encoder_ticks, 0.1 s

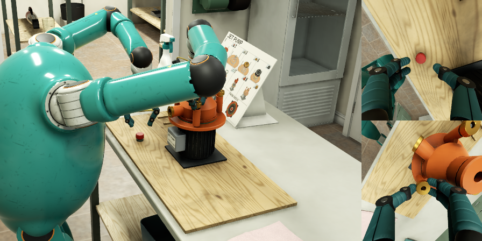R joints 111 67 -74 113 110 -82 31, 418 -115 234, 9 16 -98, 75 63 17, 20, tips 0 -18 144, 12 19 147, -12 19 147. L joints 100 59 -84 131 -87 78 68, 324 115 85, 0 1 -100, 90 -43 -1, 46, tips 0 32 145, 12 -31 147, -12 -31 147. Torso joints 473. Base. Camera -228 -1359 813, 39 82 -42, 91 -42 4
3308,2806,1202,3335,3296,1112,2402,20,0,-18,144,12,19,147,-12,19,147,3188,2717,1092,3540,1059,2938,2817,46,0,32,145,12,-31,147,-12,-31,147,473,0,0,2048

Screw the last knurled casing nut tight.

3330,2812,1165,3336,3305,1137,2706,5,0,-11,142,12,12,144,-12,10,144,3184,2715,1089,3537,1057,2936,2816,46,0,32,145,12,-32,147,-12,-31,147,474,0,0,2048
